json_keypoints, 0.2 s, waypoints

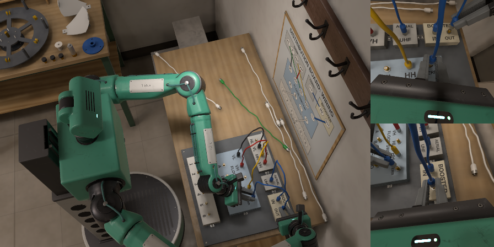R 691 -336 67, -1 75 -66, 100 1 -1, 13. L 586 -255 71, 73 -19 -65, -25 -97 0, 13. Base. Camera 347 -714 1542, 4 50 -87, 97 -22 -9
{"right": {"points": [691.8, -426.2, 146.0, 673.9, -336.1, 67.1, 707.1, -335.8, 66.8]}, "left": {"points": [498.6, -231.9, 149.3, 582.2, -270.9, 70.7, 590.6, -238.8, 70.8]}, "base": [0.0, 0.0, 0.000]}

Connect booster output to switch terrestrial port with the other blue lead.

{"right": {"points": [691.6, -426.3, 146.4, 680.4, -336.1, 67.4, 700.4, -335.9, 67.3]}, "left": {"points": [498.8, -231.8, 149.4, 584.0, -264.5, 70.8, 589.1, -245.0, 70.8]}, "base": [0.0, -0.8, 0.000]}
